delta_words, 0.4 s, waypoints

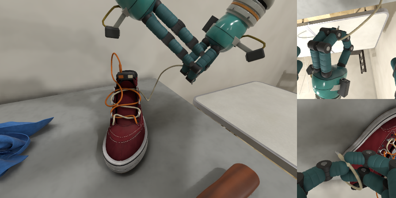R 99 122 312, -50 86 11, -60 -25 -76, 0, tips 0 -5 127, 12 5 131, -12 -1 127. L 60 39 311, 71 66 24, -22 -11 97, 126, tips 0 75 146, 12 -74 147, -12 -74 147. Base. Head -12 30. Camera 1059, 0 50 86, 100 0 0

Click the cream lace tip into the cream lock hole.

R right 0t500513490i500484490m500493495 Li500500500m500500500 B500500500
